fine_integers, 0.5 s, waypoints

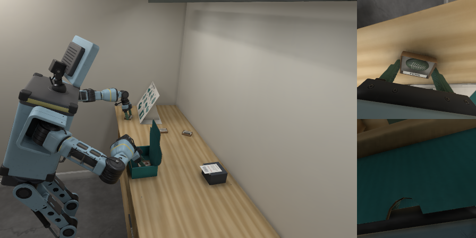R 528 -103 870, 59 -1 -81, 1 100 0, 71. L 539 623 866, 23 -12 -97, 45 90 -1, 77. Base. Camera 248 -1319 1754, 33 85 -41, 94 -32 10
52779,-10272,86994,101,25085,-54,7125,53854,62297,86594,6597,28145,-959,7733,0,0,0

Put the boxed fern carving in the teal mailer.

52220,-11316,95338,-133,25145,6,5025,53681,59204,91167,7191,28007,-999,7303,-6,14,-1
